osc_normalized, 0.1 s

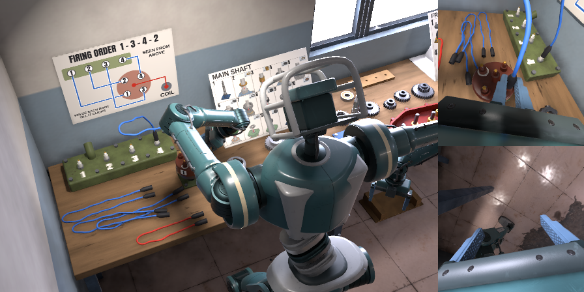R 137 -431 695, 0 0 -100, -70 -71 0, 110. L 505 183 892, 29 74 -60, 93 -37 -1, 16. Base. Camera -785 543 2211, 67 -24 -70, -37 -93 -3

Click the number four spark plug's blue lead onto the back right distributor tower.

[0.000, 0.000, 0.000, 0.000, 0.000, 0.000, -1.00, 0.000, 0.000, 0.000, 0.000, 0.000, 0.000, 0.99, 0.000, 0.000, 0.000]
